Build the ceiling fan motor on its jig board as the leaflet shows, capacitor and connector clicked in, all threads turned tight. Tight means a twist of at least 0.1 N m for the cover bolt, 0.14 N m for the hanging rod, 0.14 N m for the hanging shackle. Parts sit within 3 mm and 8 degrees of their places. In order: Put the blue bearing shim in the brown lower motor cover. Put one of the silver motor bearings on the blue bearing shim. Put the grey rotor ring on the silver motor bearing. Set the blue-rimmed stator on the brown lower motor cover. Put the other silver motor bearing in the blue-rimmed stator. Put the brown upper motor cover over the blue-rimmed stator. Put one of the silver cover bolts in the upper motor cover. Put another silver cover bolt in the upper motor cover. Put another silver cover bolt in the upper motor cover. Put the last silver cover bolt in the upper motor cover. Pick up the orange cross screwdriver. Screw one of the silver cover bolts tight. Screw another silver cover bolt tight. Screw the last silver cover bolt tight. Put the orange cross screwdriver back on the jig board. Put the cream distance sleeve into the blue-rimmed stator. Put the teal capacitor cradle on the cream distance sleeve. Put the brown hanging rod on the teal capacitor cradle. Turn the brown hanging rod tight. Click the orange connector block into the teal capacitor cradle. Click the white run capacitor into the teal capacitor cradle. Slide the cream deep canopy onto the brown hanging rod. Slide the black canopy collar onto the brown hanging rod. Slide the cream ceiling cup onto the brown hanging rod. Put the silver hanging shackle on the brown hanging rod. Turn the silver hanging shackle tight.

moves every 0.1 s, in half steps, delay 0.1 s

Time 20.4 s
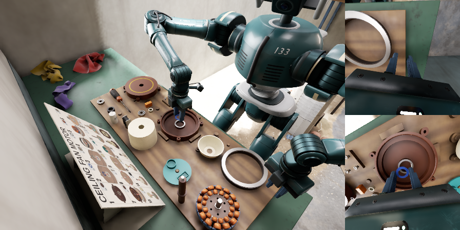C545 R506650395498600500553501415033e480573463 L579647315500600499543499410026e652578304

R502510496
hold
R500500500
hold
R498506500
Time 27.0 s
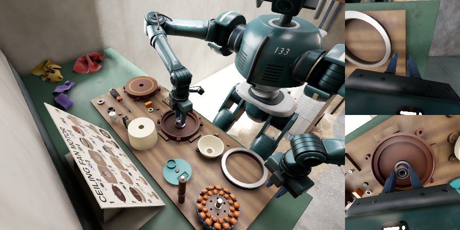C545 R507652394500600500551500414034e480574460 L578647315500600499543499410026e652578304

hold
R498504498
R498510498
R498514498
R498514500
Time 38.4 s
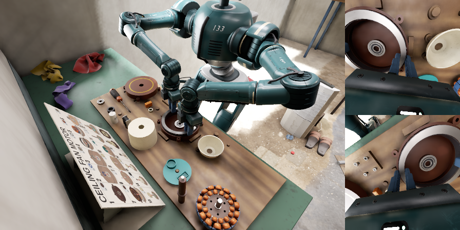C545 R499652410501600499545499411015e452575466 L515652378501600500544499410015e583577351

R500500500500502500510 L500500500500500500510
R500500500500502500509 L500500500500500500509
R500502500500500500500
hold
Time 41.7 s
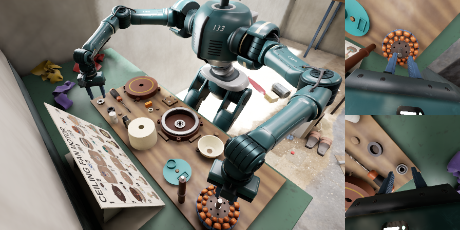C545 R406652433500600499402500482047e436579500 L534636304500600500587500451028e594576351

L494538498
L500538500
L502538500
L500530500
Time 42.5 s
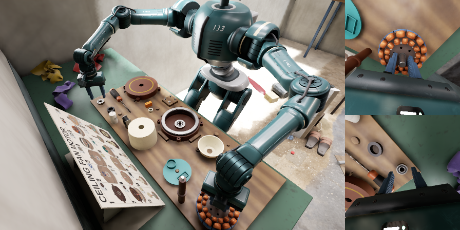C545 R406652433500600499402500481047e436579500 L533649304500600501586500450028e591580350

L500500500500500500478
hold
hold
hold
hold
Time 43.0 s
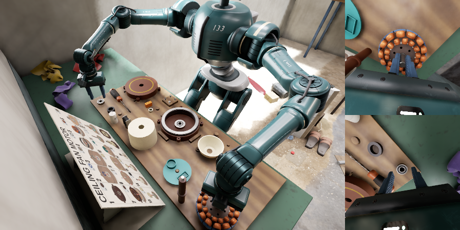C545 R406652433500600500402500481047e436579500 L533649304500600501586500450015e591580350

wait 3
L506482502
L512464510
L518448532
L520442556
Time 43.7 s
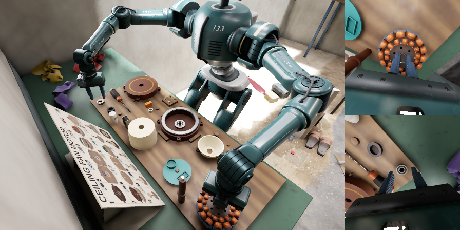C545 R406652433500600500402500482047e436579500 L533647305500600501586500449015e593580350

L509450572
L493450578
L483456582e528486508
L477462582e516484506
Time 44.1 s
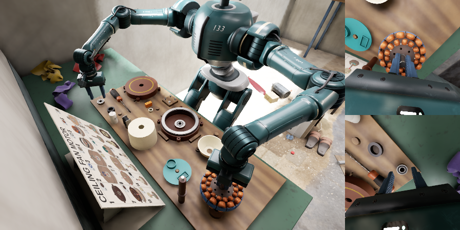C545 R406652433500600500402500481047e436579500 L537639318502600501586499450015e603577352

L475472582e508486504
R500500500 L471474582500500502500e500486502
L471476580
L469476580500500502500
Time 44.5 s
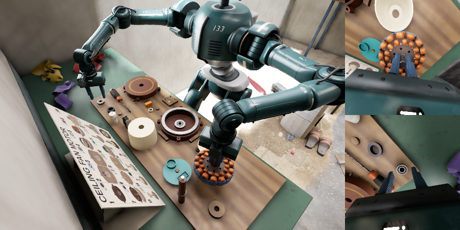C545 R406652433500600500402500482047e436579500 L532635335501600501587499450015e605574353

L469480580
L467482580
L467484578
L467484580e464480498
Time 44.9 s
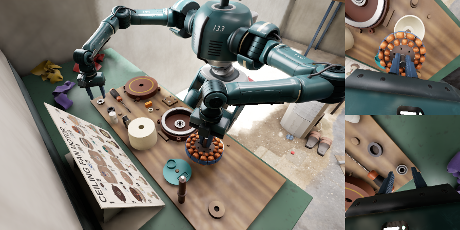C545 R406652433500600500402500481047e436579500 L526633351501600500587500450015e602573352

L467488580e460480498
L467488580500498502500e456484498
L467492578e448484500
L465492578e444482502
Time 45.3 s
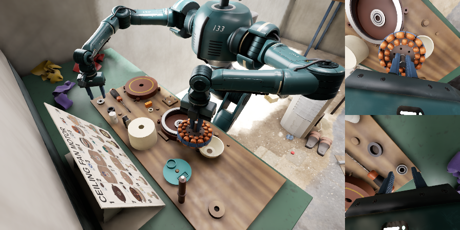C545 R406652433500600500402500481047e436579500 L520632368500600500587500451015e593570352

L465496576e440484504
L465498576e436488506
L465506574e430490511
L469514568500500500500e432494513
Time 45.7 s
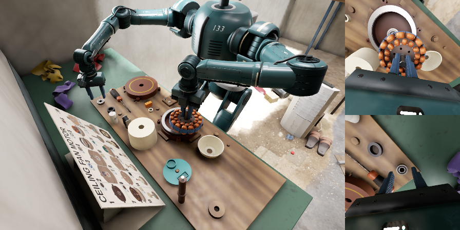C545 R406652433500600500402500481047e436579500 L512633384500600500587500451015e580567352

L478524548e450504508
L490528524e472510504
L496518506e488508502
Le498504500
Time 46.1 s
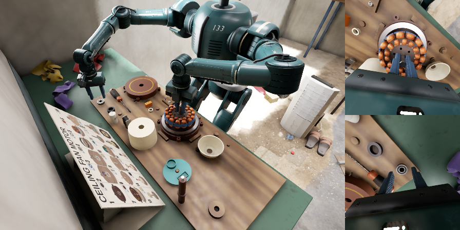C545 R406652433500600500402500481047e436579500 L507639395500600500587500451015e570568354

hold
hold
hold
L502496502502494496500
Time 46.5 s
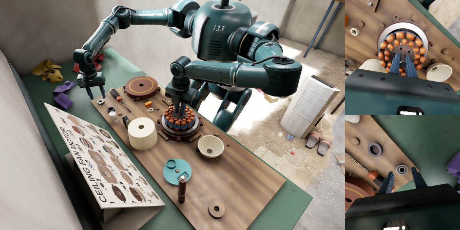C545 R406652433500600500402500481047e436579500 L507640395500600501587500451015e569569354

L504500504506488492500
L504504506506488492500
L502504504
L500504500
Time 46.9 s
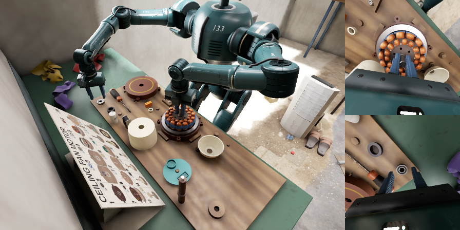C545 R406652433500600500402500481047e436579500 L508642395505600504590498457015e568570354

L500504500
L502504500e498496502
L502504502
L500502500
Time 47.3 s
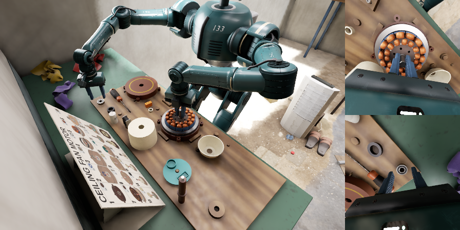C545 R406652433500600500402500481047e436579500 L508644395505600504590498457015e568571354

L500504500
L500504500
L500502502
L500492500
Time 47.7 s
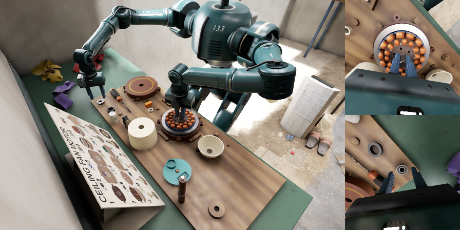C545 R406652433500600500402500481047e436579500 L508646395505600504590497457015e567571354

hold
hold
L500492502
hold
hold
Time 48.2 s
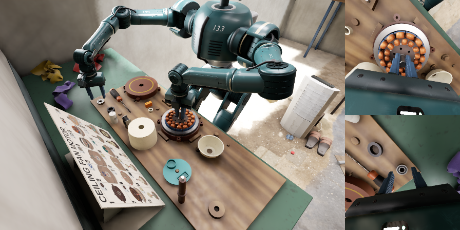C545 R406652433500600500402500481047e436579500 L508646395505600504590498457015e567571354

L498470500
L498452500498502502500
L496454498494508506500
L498476498492512508500
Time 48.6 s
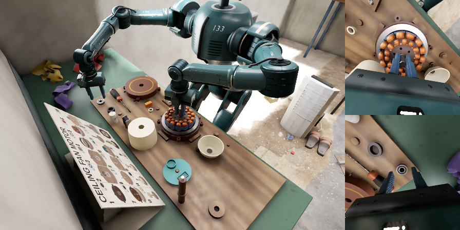C545 R406652433500600500402500481047e436579500 L508641395504600503590498456015e568570354

L498488498494508506500
L498492500
hold
hold
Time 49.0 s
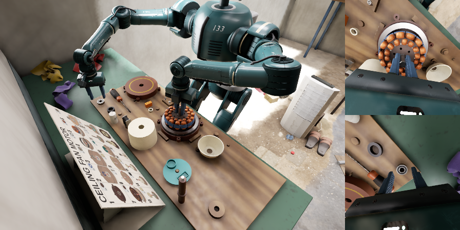C545 R406652433500600500402500481047e436579500 L507640395501600500588499452015e569568354

hold
L504496502506494496500
L504500502514490492500
L504504502512490492500
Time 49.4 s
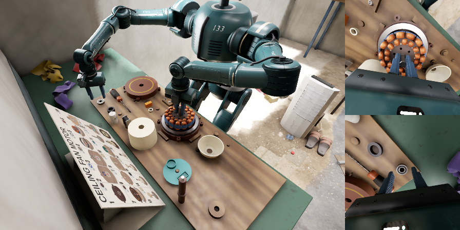C545 R406652433500600500402500481047e436579500 L507640395503600503589499454015e569569354

L502504500
L502504502
L500504502
L500504502
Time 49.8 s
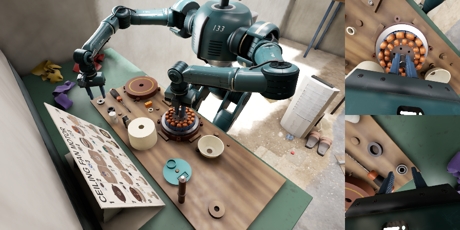C545 R406652433500600500402500481047e436579500 L508643395505600507590498457015e569571354

L500504500
L500502500
L500502500
L500504500
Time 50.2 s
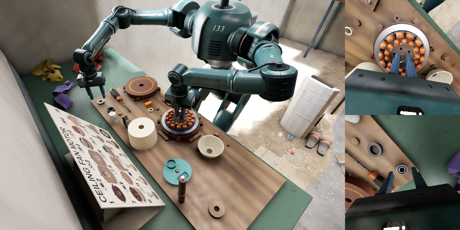C545 R406652433500600500402500481047e436579500 L508645395505600507590498457015e568572353

L500504500
L500504500
L500502500
L500498500
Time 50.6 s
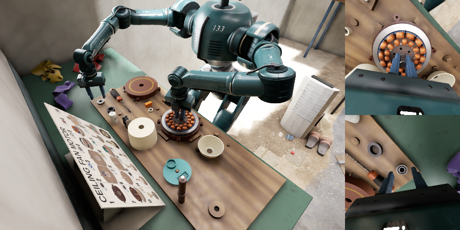C545 R406652433500600500402500481047e436579500 L508648395505600507590498457015e568574353

hold
L500492500
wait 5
L500500500500500500512
hold
hold
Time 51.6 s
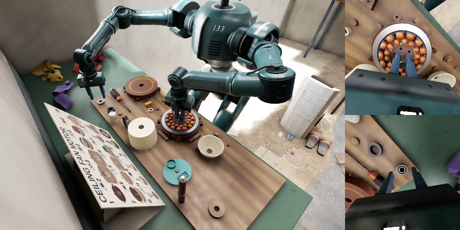C545 R406652433500600500402500481047e436579500 L508648395505600507590499457015e568574353

hold
R500506502
R502518508
R502526510
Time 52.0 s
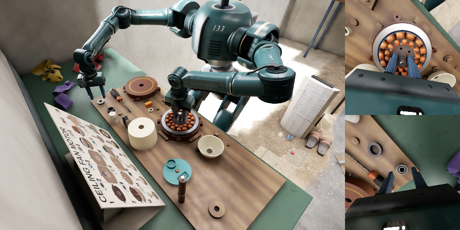C545 R406652433500600499402500481047e436579500 L508648395505600507590499457027e568574353

R502528506
R502524502
R500522500
R500514498
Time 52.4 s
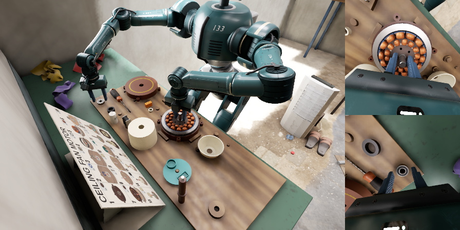C545 R406658435500600500402500481047e436582501 L508648395505600507590498457027e568574353

R500506500
hold
hold
R500500500500500502483
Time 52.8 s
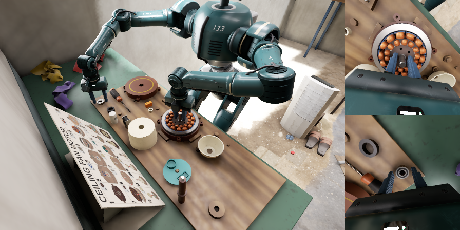C545 R406660435500600500402500481047e436582500 L508648395505600507590498457027e568574353

hold
hold
hold
hold
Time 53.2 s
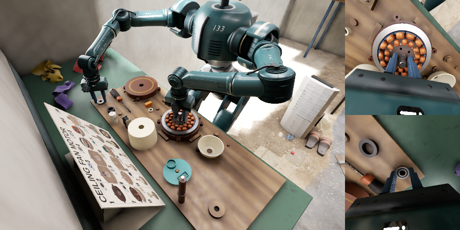C545 R406660434499600499402499481034e436582501 L508648395505600507590498457027e568574353

hold
R502474498 L500472500
R510448496 L504444500500504500500
R542436484500502500500 L520422496498526502500
R576444473500504498500 L542416488498550504500
